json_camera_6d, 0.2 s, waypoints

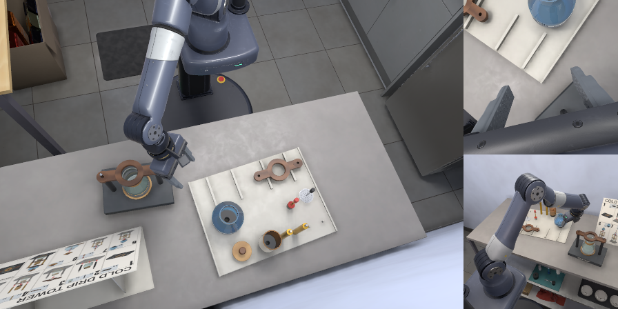R -135 48 956, 31 48 82, -34 86 -38, 78. Base. Camera 1103, 9 -37 -92
{"arm": {"position": [-0.135, 0.048, 0.956], "rotation": [0.888, 0.159, -0.432, -0.339, 0.860, -0.381], "gripper": 0.078}, "base": [0.000, 0.000, 0.000]}

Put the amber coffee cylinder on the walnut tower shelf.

{"arm": {"position": [-0.090, 0.067, 0.960], "rotation": [0.901, 0.151, -0.407, -0.319, 0.866, -0.384], "gripper": 0.078}, "base": [0.000, 0.000, 0.000]}
